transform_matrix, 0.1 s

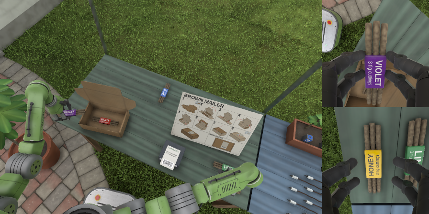R 374 -682 61, 0 0 -100, 99 -17 0, 56, tips 18 -36 147, 18 36 147, -18 36 147, -18 -36 147. L 509 242 165, 10 0 -99, 93 34 10, 31, tips 18 24 146, 18 -24 146, -18 -24 146, -18 24 146. Base. Camera 175 -336 1079, 48 8 -88, 22 -97 3
right matrix: 0.172 0.985 -0.003 0.374 0.985 -0.172 0.001 -0.682 0.000 -0.003 -1.000 0.061; gripper: 0.056; thumb: 0.018 -0.036 0.147; index: 0.018 0.036 0.147; middle: -0.018 0.036 0.147; ring: -0.018 -0.036 0.147
left matrix: -0.339 0.935 0.105 0.509 0.940 0.341 -0.002 0.242 -0.037 0.098 -0.994 0.165; gripper: 0.031; thumb: 0.018 0.024 0.146; index: 0.018 -0.024 0.146; middle: -0.018 -0.024 0.146; ring: -0.018 0.024 0.146
base: 0.000 0.000 0.000

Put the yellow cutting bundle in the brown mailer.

right matrix: 0.173 0.985 -0.003 0.372 0.985 -0.173 0.002 -0.682 0.002 -0.003 -1.000 0.049
left matrix: -0.339 0.935 0.105 0.509 0.940 0.342 -0.003 0.241 -0.039 0.098 -0.994 0.165; gripper: 0.016; thumb: 0.018 0.016 0.143; index: 0.018 -0.011 0.143; middle: -0.018 -0.011 0.143; ring: -0.018 0.011 0.143
